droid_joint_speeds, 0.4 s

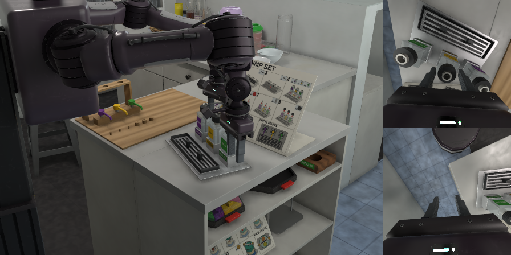R joints 100 32 -119 96 -66 6 155, 491 -156 159, 0 0 -100, 4 100 0, 40. L joints 87 17 -105 56 -75 6 148, 598 141 137, -1 0 -100, -29 96 1, 56. Torso joints 819. Base. Camera -101 -1121 783, 39 82 -43, 90 -43 -1

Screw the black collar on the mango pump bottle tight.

[0.00, 0.00, 0.00, 0.00, 0.00, 0.00, 0.00, 0.63, 0.00, 0.02, 0.01, 0.03, 0.01, -0.02, 0.01, 0.86, 0.000, 0.000, 0.000, 0.000]
